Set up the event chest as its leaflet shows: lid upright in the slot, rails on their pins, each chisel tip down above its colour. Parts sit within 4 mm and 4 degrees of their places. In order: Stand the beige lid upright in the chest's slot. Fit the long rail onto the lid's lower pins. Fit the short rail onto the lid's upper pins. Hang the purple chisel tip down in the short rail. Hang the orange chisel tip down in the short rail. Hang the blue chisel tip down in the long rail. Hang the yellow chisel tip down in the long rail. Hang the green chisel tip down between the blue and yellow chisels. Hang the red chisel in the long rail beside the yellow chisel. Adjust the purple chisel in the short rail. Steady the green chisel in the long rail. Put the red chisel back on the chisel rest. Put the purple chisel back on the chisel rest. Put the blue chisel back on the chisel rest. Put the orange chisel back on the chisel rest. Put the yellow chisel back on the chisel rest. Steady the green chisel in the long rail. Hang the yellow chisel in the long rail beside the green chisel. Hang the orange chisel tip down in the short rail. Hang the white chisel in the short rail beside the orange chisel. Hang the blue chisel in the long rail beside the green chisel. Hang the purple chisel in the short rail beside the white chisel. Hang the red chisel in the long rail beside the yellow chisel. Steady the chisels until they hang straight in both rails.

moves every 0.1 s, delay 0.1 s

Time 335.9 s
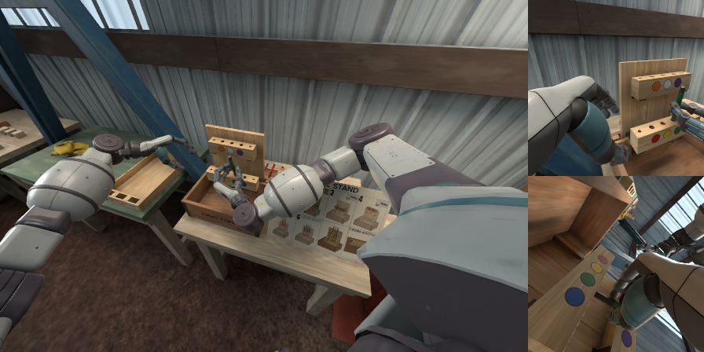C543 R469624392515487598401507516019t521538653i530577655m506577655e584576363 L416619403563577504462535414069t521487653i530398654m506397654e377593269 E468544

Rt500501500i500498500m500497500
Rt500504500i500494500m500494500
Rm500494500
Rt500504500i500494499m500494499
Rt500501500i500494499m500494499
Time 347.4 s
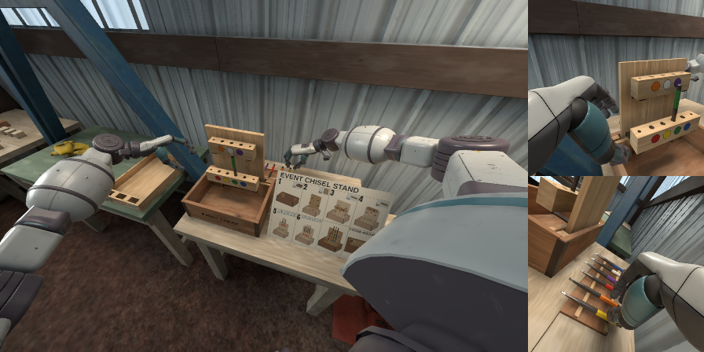C543 R541661438476597508409475532018t521539653i530577654m506577654e627571339 L416619403563577504462535414069t521487653i530398654m506397654e377593269 E468544

R499517499
R499507500500500500500
hold
hold
hold
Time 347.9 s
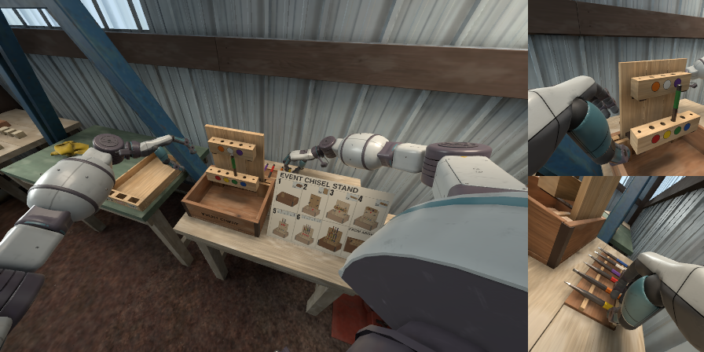C543 R541669439475597509409474533018t521539653i530577654m506577654e625575340 L416619404563577504462535414069t521487653i530398654m506397654e377593269 E468544

R498502499
R496504498
R494508496
R494510496
R495511498
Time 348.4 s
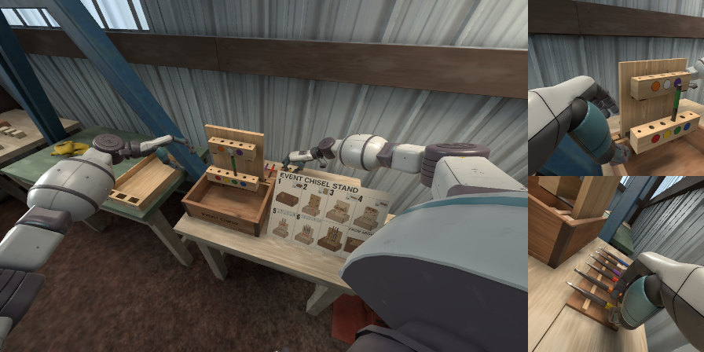C543 R539670439475597509409474533018t521539653i530577654m506577654e624576340 L416619403563577504462535414069t521487653i530398654m506397654e377593269 E468544

R497510500
R498508500
R499506500
R499503500
hold
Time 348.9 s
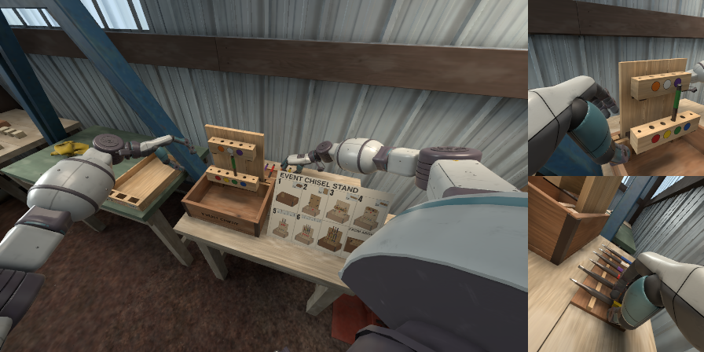C543 R538675438475597509409474533018t522539653i530577654m506577654e622579340 L416619403563577504462535414069t521487653i530398654m506397654e377593269 E468544

Rt500502500i500499500m500498500
Rt500505500i500496500m500495500
Rt500505500i500495500
Rt500505500i500495500m500495500
Rt500499500m499500500
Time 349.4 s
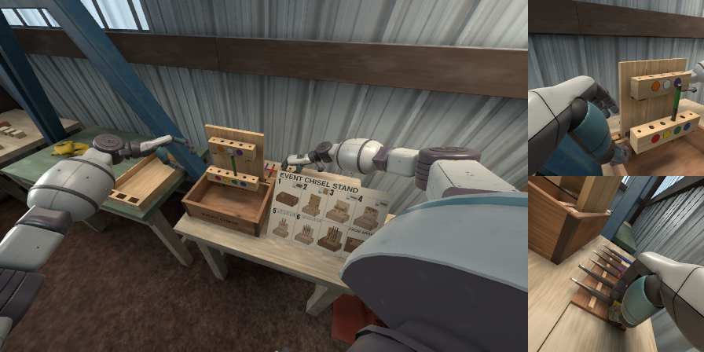C543 R538675438476597509409474533011t522542653i530574655m506573655e622579340 L416620403563577504462535414069t521487653i530398654m506397654e377593269 E468544

Rt500506498i500497499m500498499
Rt501513496i500494498m500496498
Rt502518494i500491496m501494497
Rt502516495
Rt501515495i499489496m500493497
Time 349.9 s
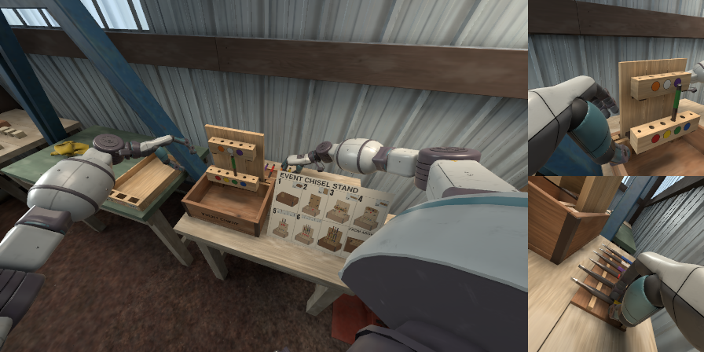C543 R538675438476597509409474533007t522545653i530572654m506573655e622579340 L416619403563577504462535414069t521487653i530398654m506397654e377593269 E468544

hold
hold
R500496500t501512496i500491497m500494498
R500491500500500499500t501510497i500492498m501495498
R501481500501500499500t501509498i500493498
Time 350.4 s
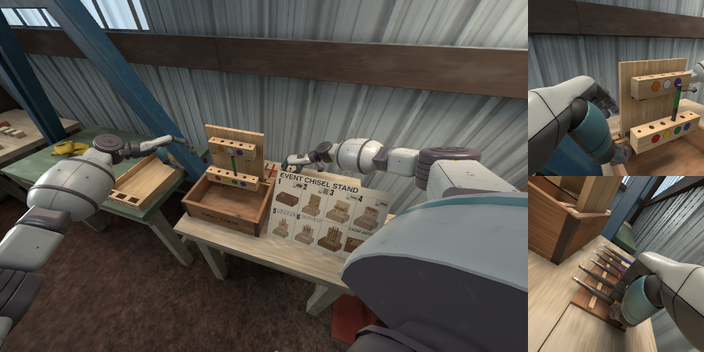C543 R538675438476597509409474533007t521545653i529573654m505572655e622579340 L416619403563577504462535414069t521487653i530398654m506397654e377593269 E468544

R501471500502500499500t501508498m501496498e511480499
R501459499503499499500i500494498e515473497
R499449499504499498500t500508498i500495498
R496441500506499497500t500507498m500497499
R493438501507500497500
